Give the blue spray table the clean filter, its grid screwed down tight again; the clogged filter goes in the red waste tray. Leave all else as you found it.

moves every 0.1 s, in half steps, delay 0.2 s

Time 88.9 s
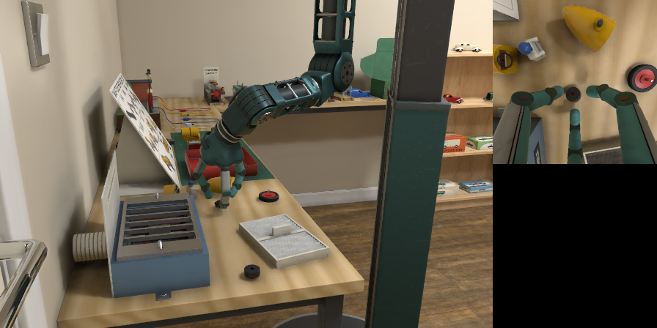C518 R486596481497599512595507469043t500470653i526515652m475515652e554530512

R500486503488500497500
hold
R500498500
R500500500500500500500
hold
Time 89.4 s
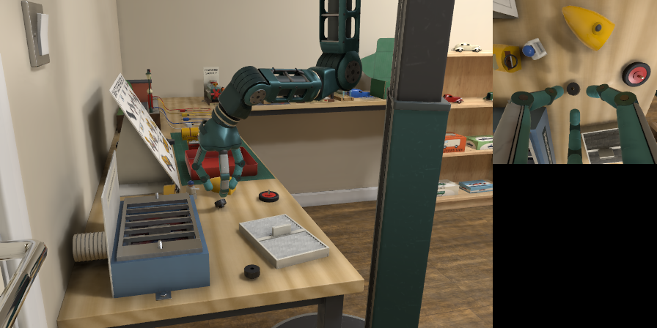C518 R486592481500600500595500468043t500470653i526515652m475515652e557530513

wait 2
R475506496500498500500t500498500i501501500m498501500
R451512490500496500500
R453518489500496500500
R471522494
R491518494
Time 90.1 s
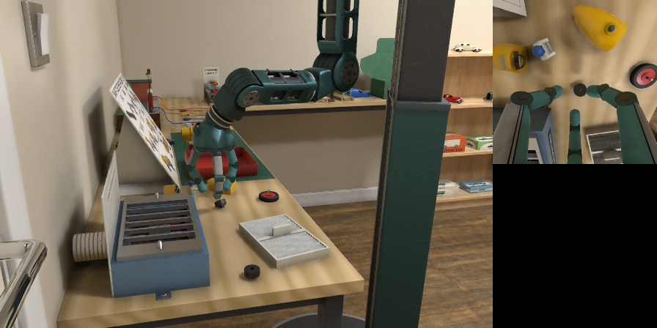C518 R479594480501600500596499470046t500468653i527516652m473516652e551530509

R503512493
R507504493
R507500490
R505500489
R504502492
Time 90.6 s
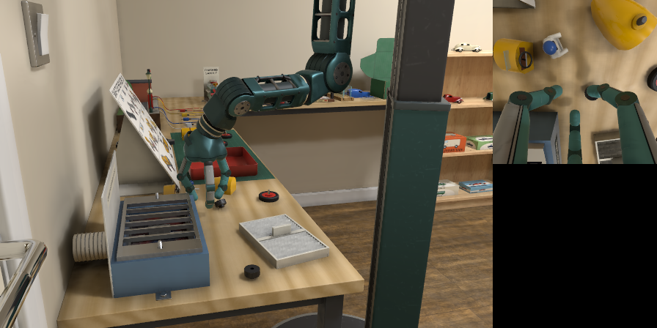C518 R479597478500600500596500471046t500468653i527516652m473516652e550530509

R505500494
R504500495
R502498496
R502500496
R504500495
